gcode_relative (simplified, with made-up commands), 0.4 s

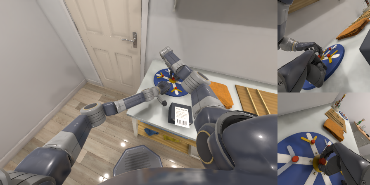R 590 -418 38, 1 0 -100, -56 -83 0, 19, tips 15 28 125, 24 61 125, 6 63 125, -10 43 56, -22 42 51. L 490 -323 20, 25 -48 -84, -40 74 -54, 0, tips 21 -44 80, 17 -48 125, 6 -43 74, -10 -40 66, -22 -38 60. Base. Head -12 53. Camera 104 -16 584, 59 -13 -80, -21 -98 0

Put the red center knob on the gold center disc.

T1 G91 G1 X0.0 Y0.0 Z0.0 A0.0 B0.0 C0.0 S23.9
T1 M100 (thumb) -1.0 -14.2 3.0
T1 M100 (index) 1.8 9.7 2.1
T1 M100 (middle) 0.7 12.7 4.0
